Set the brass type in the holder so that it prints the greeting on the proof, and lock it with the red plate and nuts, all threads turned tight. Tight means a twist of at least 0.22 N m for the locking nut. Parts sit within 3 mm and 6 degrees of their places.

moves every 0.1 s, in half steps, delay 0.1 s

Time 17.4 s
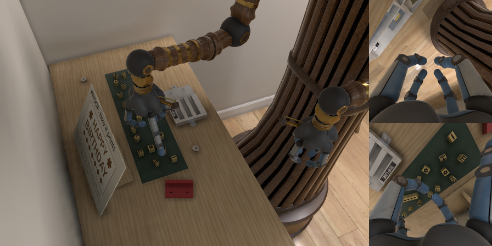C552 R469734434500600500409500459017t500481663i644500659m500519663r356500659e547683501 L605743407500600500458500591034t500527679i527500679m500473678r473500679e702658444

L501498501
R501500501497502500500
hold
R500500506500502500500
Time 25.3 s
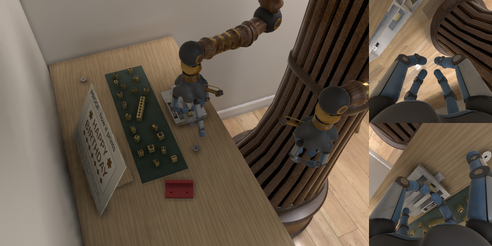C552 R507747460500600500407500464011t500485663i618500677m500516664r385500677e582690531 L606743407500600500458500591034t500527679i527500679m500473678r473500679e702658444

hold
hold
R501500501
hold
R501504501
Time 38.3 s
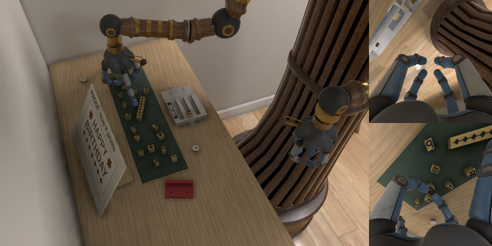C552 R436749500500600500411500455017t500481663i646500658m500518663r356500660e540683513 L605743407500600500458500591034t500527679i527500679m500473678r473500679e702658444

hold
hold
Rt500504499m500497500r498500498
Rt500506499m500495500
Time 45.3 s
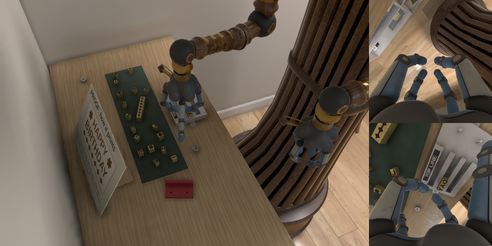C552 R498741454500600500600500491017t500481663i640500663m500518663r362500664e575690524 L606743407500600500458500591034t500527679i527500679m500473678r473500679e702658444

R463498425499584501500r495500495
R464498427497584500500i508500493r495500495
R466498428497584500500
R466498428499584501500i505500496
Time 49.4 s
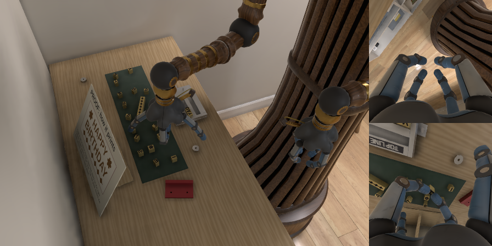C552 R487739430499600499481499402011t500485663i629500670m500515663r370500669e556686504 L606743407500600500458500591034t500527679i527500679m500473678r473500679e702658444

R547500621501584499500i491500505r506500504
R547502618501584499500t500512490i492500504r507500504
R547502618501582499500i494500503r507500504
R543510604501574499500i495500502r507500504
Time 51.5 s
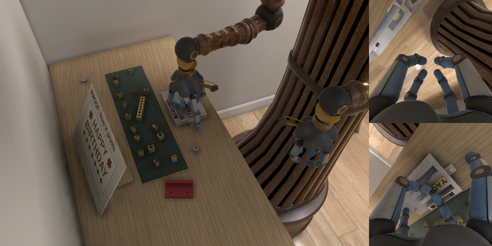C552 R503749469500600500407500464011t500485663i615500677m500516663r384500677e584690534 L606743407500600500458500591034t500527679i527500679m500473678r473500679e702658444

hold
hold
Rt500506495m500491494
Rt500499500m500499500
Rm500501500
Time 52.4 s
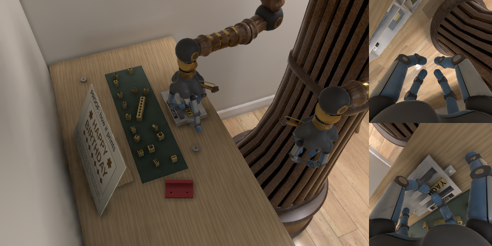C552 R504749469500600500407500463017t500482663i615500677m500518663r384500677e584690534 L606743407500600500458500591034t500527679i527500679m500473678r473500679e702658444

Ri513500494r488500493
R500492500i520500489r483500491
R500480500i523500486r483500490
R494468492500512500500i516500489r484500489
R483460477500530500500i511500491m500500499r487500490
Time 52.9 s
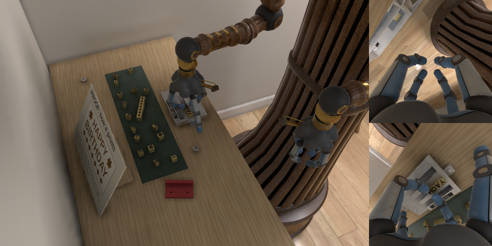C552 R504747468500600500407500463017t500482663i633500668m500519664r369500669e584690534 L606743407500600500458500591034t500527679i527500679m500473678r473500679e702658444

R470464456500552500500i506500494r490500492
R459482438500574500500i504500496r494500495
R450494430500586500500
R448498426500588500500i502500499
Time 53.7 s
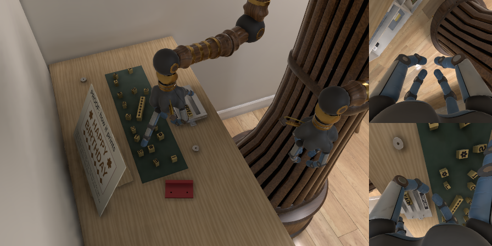C552 R486741443500600501423500564017t500482663i646500657m500519663r355500658e561688512 L605743407500600500458500591034t500527679i527500679m500473678r473500679e702658444

R485516475496534502500
R494512492496514502500
R500504500
hold
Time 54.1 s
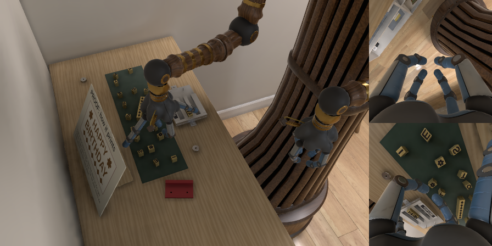C552 R481744436500600500447500585017t500482663i646500658m500519663r355500658e556686506 L606743407500600500458500591034t500527679i527500679m500473678r473500679e702658444

hold
R494514497500498500500
R488528495
R493530496500498500500
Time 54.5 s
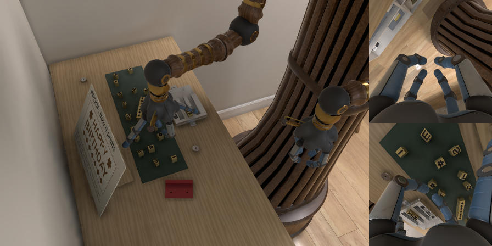C552 R480746435500600500446500584017t500482663i646500658m500519663r355500658e555686506 L606743407500600500458500591034t500527679i527500679m500473678r473500679e702658444

R499524499
R503512503
hold
hold
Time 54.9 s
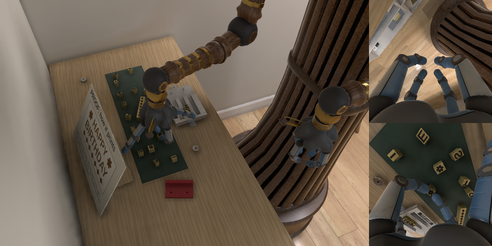C552 R479751435500600500445500584017t500482663i646500658m500519663r355500658e555686506 L605743407500600500458500591034t500527679i527500679m500473678r473500679e702658444

hold
R500500500t500503500m500498500
Rt500505500m500495500
Rt500505500
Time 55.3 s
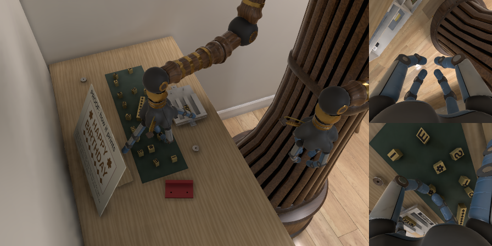C552 R479751435500600500445500584013t500484663i646500658m500517663r355500658e555686506 L605743407500600500458500591034t500527679i527500679m500473678r473500679e702658444

Rt500505500m500495500
Rt500503498m500496497
Rt500507494i496500503m500489492r505500505
Rt500510490i493500506m500483486r508500506
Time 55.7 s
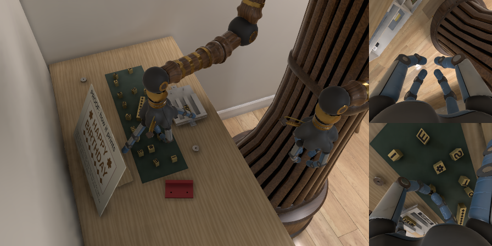C552 R479751434500600500445500584011t500486664i646500658m500516664r355500658e555686506 L606743407500600500458500591034t500527679i527500679m500473678r473500679e702658444

R500500503t500512490i492500506m500482485r508500506
R500496503t500513490i492500506m500481485r508500506
R501478501i492500506r508500506
R504458504499494501500i492500505r508500505
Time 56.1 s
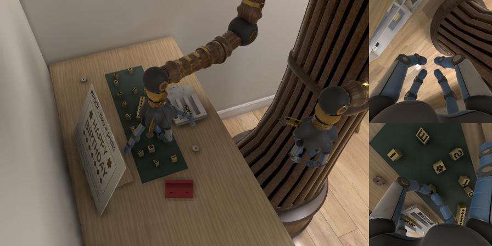C552 R479749435500600500445500584010t500486664i635500666m500516664r366500667e555686506 L605743407500600500458500591034t500527679i527500679m500473678r473500679e702658444

R517446520500468500500i492500505r508500505
R532446540500438500500i492500505r508500505
R541466551500420500500i492500505r508500505
R545488557501412499500i491500505r509500505
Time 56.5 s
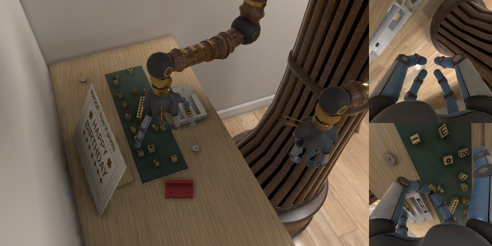C552 R483739440499600499421500562010t500486664i627500672m500516664r374500672e558687509 L605743407500600500458500591034t500527679i527500679m500473678r473500679e702658444

R547498559503410500500
R546500556503408500500i495500502
R544506553501412499500i496500502r503500501
R539522546501426499500
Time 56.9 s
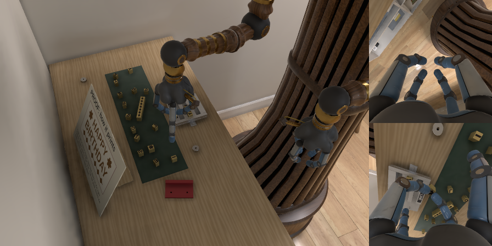C552 R493739452499600500400499497010t500486664i618500676m500516664r382500676e569690519 L605743407500600500458500591034t500527679i527500679m500473678r473500679e702658444

R530532535501444499500
R515530519501470499500
R505522507
hold
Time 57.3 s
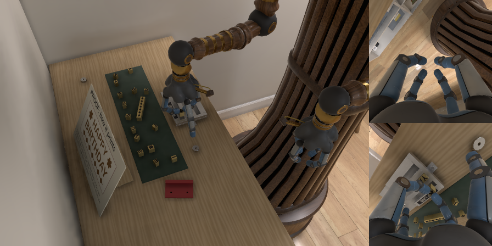C552 R498745459500600500407500463010t500486664i616500677m500516664r384500677e576690526 L606743407500600500458500591034t500527679i527500679m500473678r473500679e702658444

hold
hold
R503504497
R504508496
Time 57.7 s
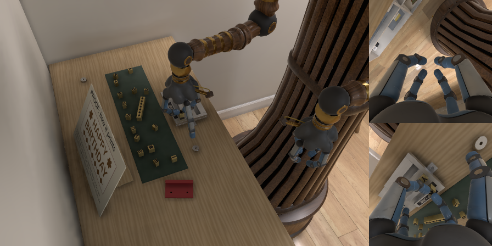C552 R498746458500600500407500464010t500486664i616500677m500516664r384500677e576690525 L605743407500600500458500591034t500527679i527500679m500473678r473500679e702658444

R503506497
hold
hold
hold
R503506500
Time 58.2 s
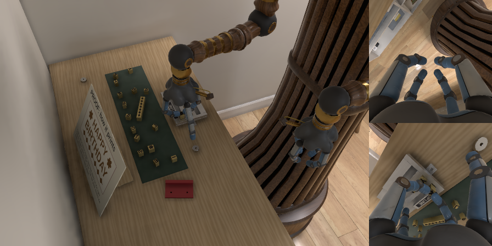C552 R498747458500600500407500464010t500486664i616500677m500516664r384500677e576690525 L606743407500600500458500591034t500527679i527500679m500473678r473500679e702658444

R501512499
R503510497
R504504496499500501500
R503500497
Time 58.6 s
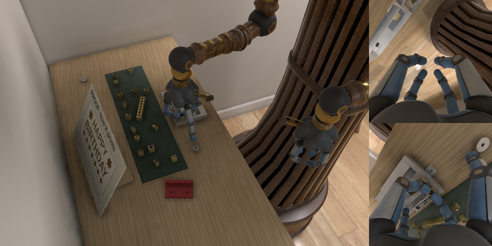C552 R499749457500600500407500464010t500486664i616500677m500516664r384500677e576690525 L606743407500600500458500591034t500527679i527500679m500473678r473500679e702658444

hold
hold
Rt500507495m500490493
Rt500499500m500499500
Rm500501500
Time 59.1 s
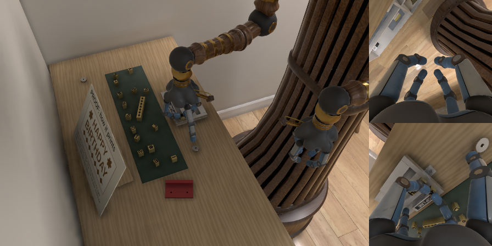C552 R499749457500600500407500464010t500486664i616500677m500516664r384500677e576690525 L606743407500600500458500591034t500527679i527500679m500473678r473500679e702658444

Rt500498500m500502500
Rt500497500m500503500
Rt500496500m500504500
Rt500496501m500502500
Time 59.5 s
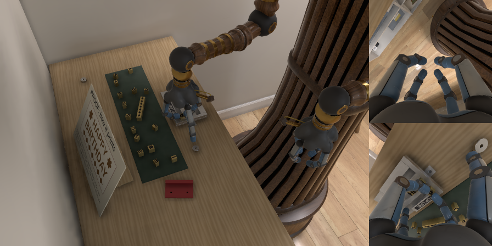C552 R499749457500600500407500464014t500484663i616500677m500518664r384500677e576690525 L606743407500600500458500591034t500527679i527500679m500473678r473500679e702658444

Rt500496501
R501492501t500496502
R501480501
R490470505500504500500i507500497r493500497
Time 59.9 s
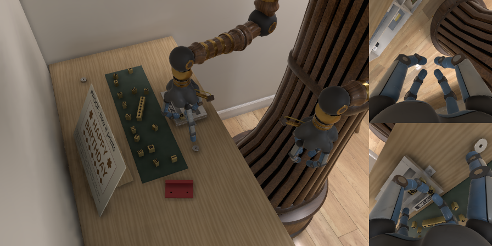C552 R499748457500600500407500464020t500480664i616500677m500520664r384500677e576690525 L606743407500600500458500591034t500527679i527500679m500473678r473500679e702658444

R469462513500512500500t500501499i517500490m500500499r483500491
R442466523500520500500i521500487m500499499r478500486
R414482529500530500500i520500486r481500487
R397494536501536499500t500501499i514500490r487500490
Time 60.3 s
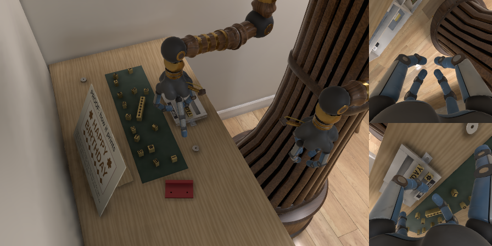C552 R490741460500600500403500475019t500480664i634500667m500519663r366500667e573690523 L606743407500600500458500591034t500527679i527500679m500473678r473500679e702658444

R394498539500538500500i508500493r492500494
R398500537501536501500r495500496
R405502536501534501500i502500498
R428506529500526503500
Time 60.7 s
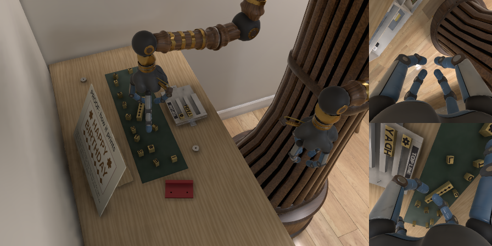C552 R464741469501600500400501506018t500481663i645500658m500519663r354500658e555687514 L605743407500600500458500591034t500527679i527500679m500473678r473500679e702658444

R460514517500516503500
R482514508500508503500
hold
hold
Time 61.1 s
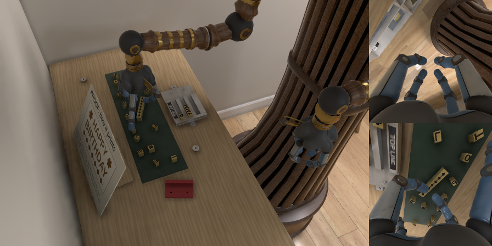C552 R458744471501600500401501514018t500481663i646500658m500519663r354500658e552687513 L605743407500600500458500591034t500527679i527500679m500473678r473500679e702658444

hold
hold
hold
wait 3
R501514493
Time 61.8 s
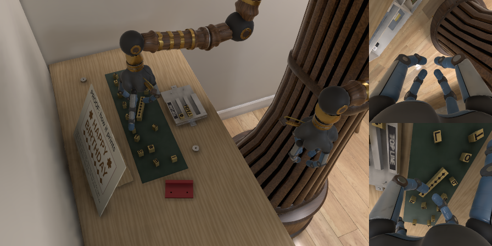C552 R458744471500600500401500514018t500481663i646500658m500519663r354500658e552687513 L605743407500600500458500591034t500527679i527500679m500473678r473500679e702658444

R499530489
R501530493
R501524499
hold
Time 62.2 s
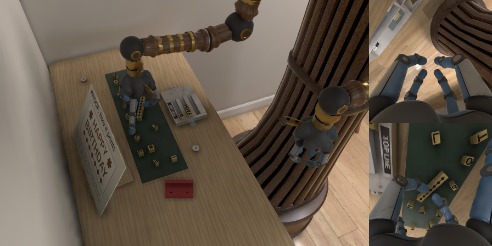C552 R458749469500600500401500514018t500481663i646500658m500519663r354500658e552687513 L605743407500600500458500591034t500527679i527500679m500473678r473500679e702658444

R501502501
hold
hold
Rt500505500m500495500
hold
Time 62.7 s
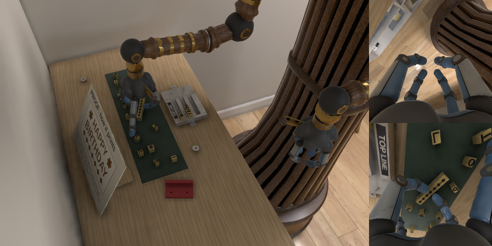C552 R458751469500600500401500514018t500481663i646500658m500519663r354500658e552687513 L605743407500600500458500591034t500527679i527500679m500473678r473500679e702658444

Rt500505500m500495500
Rt500500499
Rt500505496i498500502m500493494r501500501
Rt500509493i493500506m500487489r505500504
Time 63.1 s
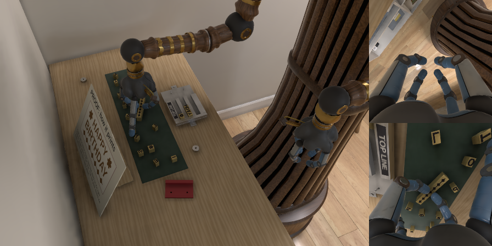C552 R458750469500600500401500514012t500484663i646500658m500515664r354500658e552687513 L605743407500600500458500591034t500527679i527500679m500473678r473500679e702658444

Rt500512491i492500506m500482485r509500507
Ri492500506r508500507
R501488501t500512491i492500506m501481485r508500506
R501468501i492500505r508500506
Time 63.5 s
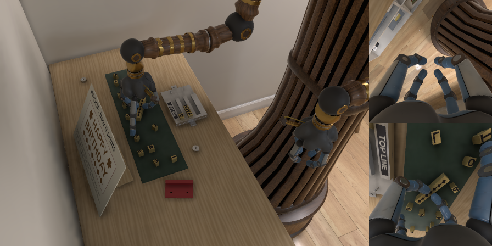C552 R458751469500600500401500514011t500485663i637500665m499515663r362500665e552687513 L605743407500600500458500591034t500527679i527500679m500473678r473500679e702658444

R517450502500494500500i492500505r508500506
R547440505500486500500i492500505r508500505
R580452508500480500500i492500505
R604474511500474500500i492500505r502500501
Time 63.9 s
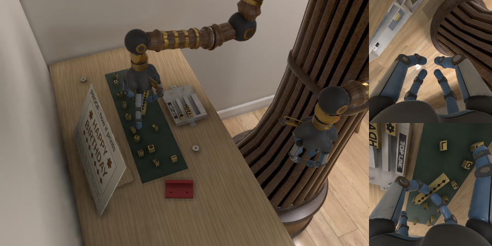C552 R464740470499600500400499507011t500485664i627500671m499515663r373500672e555687515 L605743407500600500458500591034t500527679i527500679m500473678r473500679e702658444

R617492512501468499500i491500504r504500502
R618498513501466499500i493500504r505500502
R618500513500468497500
R618500513500468497500i497500501r504500502e579498561
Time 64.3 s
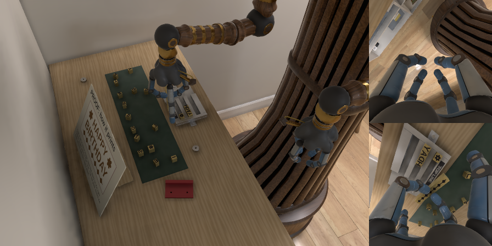C552 R489739473499600500401499483011t500485664i618500676m499515663r378500674e574690525 L606743407500600500458500591034t500527679i527500679m500473678r473500679e702658444

R604510511501472499500r505500502
R578524509501480499500
R547530505500488497500
R520528502499494499500
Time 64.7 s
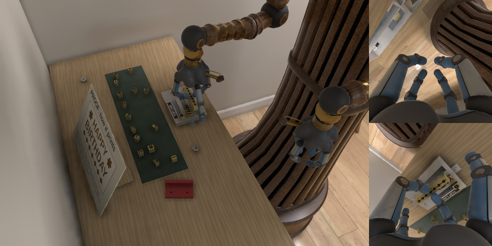C552 R509742475499600500406499465011t500485664i615500677m499515663r383500676e589689537 L606743407500600500458500591034t500527679i527500679m500473678r473500679e702658444

R503518500
hold
R500498500
hold
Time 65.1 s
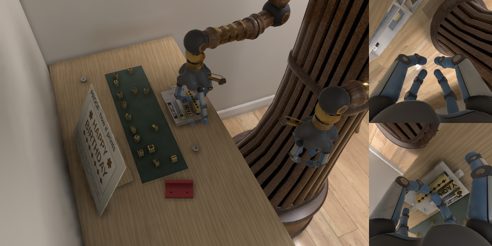C552 R510746475500600500407500464011t500485664i615500677m499515663r384500677e591688539 L605743407500600500458500591034t500527679i527500679m500473678r473500679e702658444

Rm502482486r501500500
R501500499
R501506496
hold
R501500499
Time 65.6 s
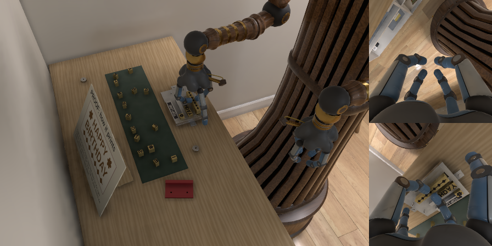C552 R510747474500600500407500464010t500485664i615500677m499515664r385500677e591689539 L606743407500600500458500591034t500527679i527500679m500473678r473500679e702658444

R501498501
R501498501
hold
R500500500
R501508499
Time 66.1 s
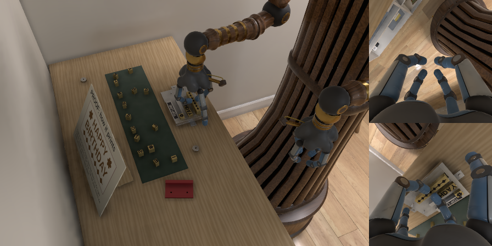C552 R510747474500600500407500464010t500485664i615500677m499515664r385500677e591688539 L606743407500600500458500591034t500527679i527500679m500473678r473500679e702658444

R503510497
R504506496
hold
hold
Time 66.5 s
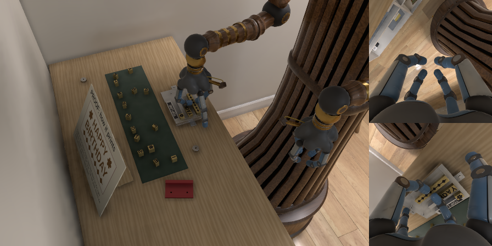C552 R511749473499600500407499464010t500485664i615500677m499515664r385500677e591688539 L606743407500600500458500591034t500527679i527500679m500473678r473500679e702658444

R501500499t500509492m502486489
Rt500503498m501495497
Rt500499500m500501500
Rt500498500m500502500
Rt500497500m500503500
Rt500497500m500503500
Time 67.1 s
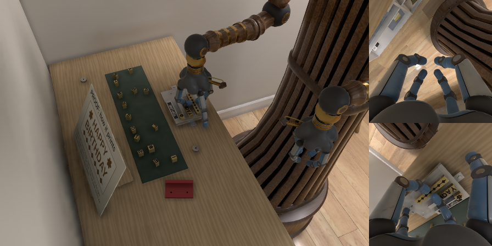C552 R511749473499600500407499464013t500484664i615500677m499516663r385500677e591689539 L606743407500600500458500591034t500527679i527500679m500473678r473500679e702658444

Ri502500499m500504501r498500499
hold
R501498501
R501488501m501503501
R496474502500498500500
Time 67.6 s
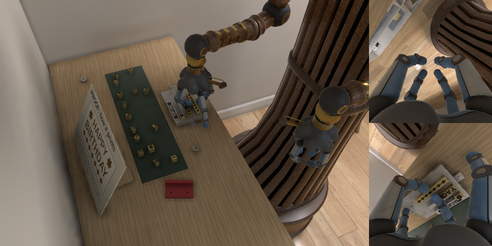C552 R511749473500600500407499464018t500481664i616500676m499519663r384500676e591688539 L606743407500600500458500591034t500527679i527500679m500473678r473500679e702658444

R476462508500486500500i512500494m500499500r488500494
R451460518501472499500i520500489m500498499r484500491
R419474529501454499500t500500499r479500488
R394490539500442500500i514500490
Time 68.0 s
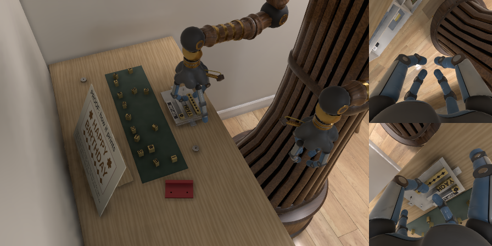C552 R503741476500600500414500450018t500481664i631500669m500519663r371500670e585690535 L606743407500600500458500591034t500527679i527500679m500473678r473500679e702658444

R385498544500436500500i511500491r489500492
R382500544501434501500i509500493r493500494
R383500542501434501500
R385498544501434501500
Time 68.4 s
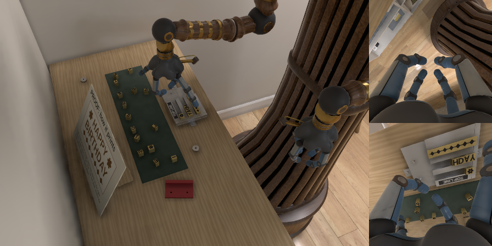C552 R481741484501600499443500418018t500481663i643500660m500519663r358500661e574690527 L605743407500600500458500591034t500527679i527500679m500473678r473500679e702658444

R385498544502434504500
R385498544502436504500
R385498544502436504500r499500499
R385498544500436503500
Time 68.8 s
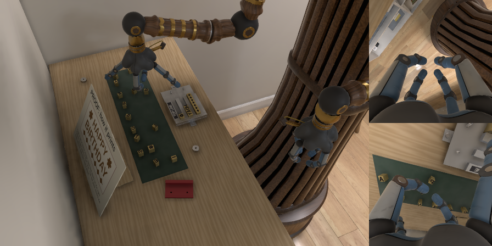C552 R455741493501600499490499401018t500481663i645500658m500519663r355500658e555688516 L605743407500600500458500591034t500527679i527500679m500473678r473500679e702658444

R392500542503438503500
R404502537502444504500
R433508526502462504500
R465514514502480504500i501500499
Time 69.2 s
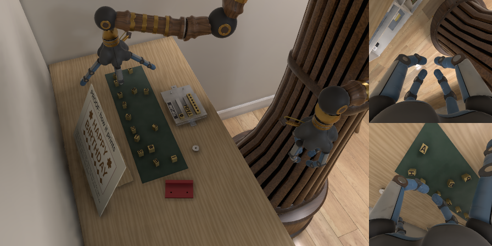C552 R431741502501600499536499407018t500481663i645500658m500519663r354500657e534681512 L605743407500600500458500591034t500527679i527500679m500473678r473500679e702658444

R489512506
hold
R501498499
hold
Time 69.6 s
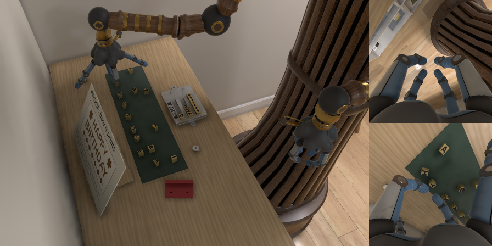C552 R427744504500600500544500410018t500481663i646500657m500519663r354500657e530679512 L605743407500600500458500591034t500527679i527500679m500473678r473500679e702658444

hold
R501500501500500500500
R506508503
R512522505
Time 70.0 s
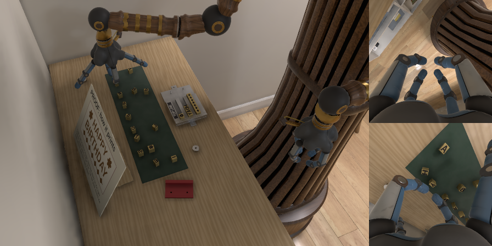C552 R426744504500600500544500410018t500481663i646500657m500519663r354500657e531679512 L605743407500600500458500591034t500527679i527500679m500473678r473500679e702658444

R514530505
R510528504
R504518501
R503506500
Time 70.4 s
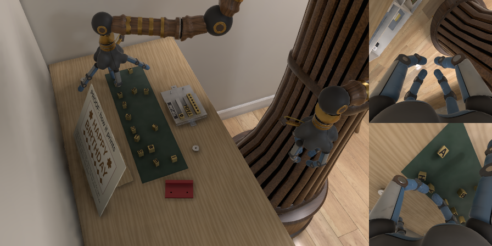C552 R428750505500600500544500410018t500481663i646500657m500519663r354500657e532680513 L605743407500600500458500591034t500527679i527500679m500473678r473500679e702658444

hold
hold
hold
Rt500503500m500497500
Rt500505500m500495500
